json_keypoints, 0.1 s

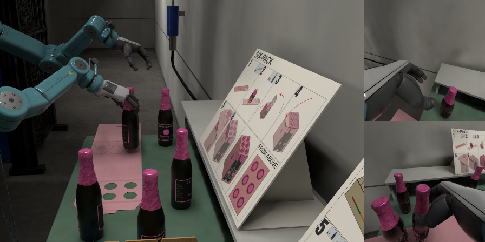R 606 61 175, 35 53 -77, 83 -55 0, 34, tips 15 23 124, 21 70 125, 4 73 125. L 657 204 292, 45 -46 -77, -72 -70 0, 55, tips 15 -12 124, 21 -82 126, 4 -82 125. Base. Camera 646 -1143 540, 11 94 -33, 99 -12 2
{"right": {"points": [564.2, -2.2, 267.2, 583.8, 76.2, 174.5, 628.8, 46.5, 174.6], "thumb": [15.3, 22.5, 123.9], "index": [21.1, 69.6, 125.4], "middle": [3.9, 73.3, 125.3]}, "left": {"points": [603.1, 259.1, 384.5, 629.6, 177.5, 292.5, 683.7, 230.0, 292.4], "thumb": [14.9, -11.5, 124.2], "index": [21.1, -81.8, 125.6], "middle": [3.7, -81.9, 125.3]}, "base": [0.0, 0.0, 0.000]}

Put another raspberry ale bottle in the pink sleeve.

{"right": {"points": [565.3, 2.5, 264.1, 591.1, 77.1, 171.5, 624.1, 55.3, 171.6], "thumb": [18.8, 51.4, 114.1], "index": [20.3, 51.3, 120.0], "middle": [4.0, 62.1, 122.2]}, "left": {"points": [602.5, 258.8, 384.7, 629.0, 177.1, 292.8, 683.2, 229.6, 292.8], "thumb": [15.0, -11.5, 124.2], "index": [21.0, -82.1, 125.6], "middle": [3.8, -82.1, 125.3]}, "base": [0.0, -0.1, 0.000]}
